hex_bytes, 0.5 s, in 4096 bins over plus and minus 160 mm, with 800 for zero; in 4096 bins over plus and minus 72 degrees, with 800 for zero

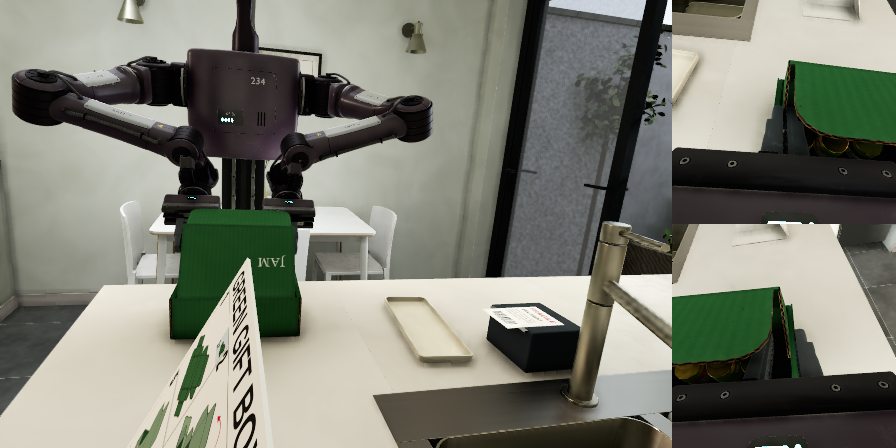R -274 244 796, 16 54 -83, -98 1 -18, 22. L -76 246 832, 17 55 -82, -98 -1 -21, 2. Base. Camera 388, 1 22 97, 100 -7 0

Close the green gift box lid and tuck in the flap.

8E19E165E8C76B571F8C27FF8057FA800800800FFF800800800
